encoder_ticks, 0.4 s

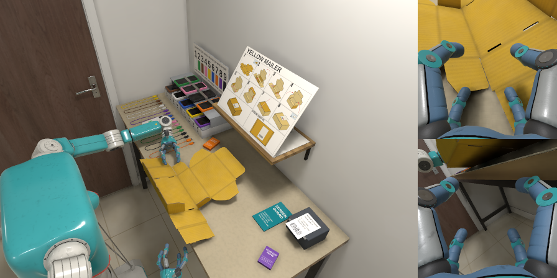R joints -17 19 1 108 -63 59 -117, 347 -216 808, 53 84 10, 36 -11 -93, 90, tips 0 -52 123, 52 0 123, 0 52 123, -52 0 123. L joints 59 30 -21 41 -70 104 -141, 542 184 902, -31 -88 -37, -78 1 62, 76, tips 0 45 123, 45 0 123, 0 -44 123, -45 0 123. Torso joints 388. Base. Camera 177 -772 1900, 40 65 -65, 85 -53 0
1853,2266,2064,3280,1333,2716,721,90,0,-52,123,52,0,123,0,52,123,-52,0,123,2715,2392,1811,2515,1250,3233,449,76,0,45,123,45,0,123,0,-44,123,-45,0,123,388,0,0,2048

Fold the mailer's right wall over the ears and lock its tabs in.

1852,2266,2064,3281,1333,2715,721,91,0,-52,123,52,0,123,0,52,123,-52,0,123,2703,2345,1795,2568,1239,3168,490,77,0,45,123,45,0,123,0,-46,123,-45,0,123,388,0,0,2048
